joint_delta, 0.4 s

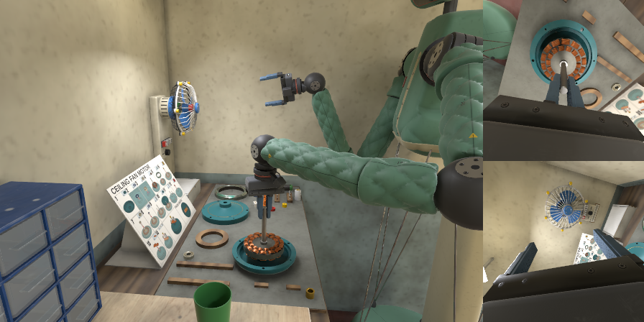R joints 19 -6 -27 134 -21 -76 78, 701 1 1346, 98 11 -17, -10 -42 -90, 110. L joints 16 66 -31 118 63 -89 -22, 591 453 993, 0 0 -100, 87 50 0, 14. Torso joints 900. Base. Camera 401 1270 1403, 30 -92 -27, -95 -31 0

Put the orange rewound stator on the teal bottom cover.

R499500500500500501500500 L500497494497491498500486 B500500500
